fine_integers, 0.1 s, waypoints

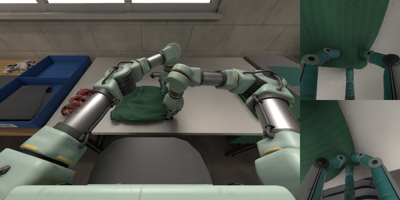R 399 -108 844, 0 0 -100, -80 -60 0, 4, tips 0 -10 145, 9 4 146, -9 4 147. L 583 -101 847, 0 0 -100, 81 59 0, 47, tips 0 32 147, 28 -16 146, -27 -16 147. Base. Head 0 49. Camera 104 -2 1296, 66 0 -75, 0 -100 0
39866,-10836,84412,28071,-14087,10,411,0,-1029,14544,898,420,14615,-917,387,14699,58321,-10143,84661,-14209,-28009,-71,4748,0,3204,14670,2753,-1565,14634,-2716,-1598,14655,0,0,0,2,8497

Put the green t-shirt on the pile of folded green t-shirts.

39910,-10794,84292,28052,-14234,-1,4442,0,2078,12297,-2968,-1745,10740,3071,-1791,10612,58329,-10087,84226,-14173,-28043,-67,4789,0,3215,14695,2766,-1576,14669,-2742,-1622,14664,-3,44,2,78,8484
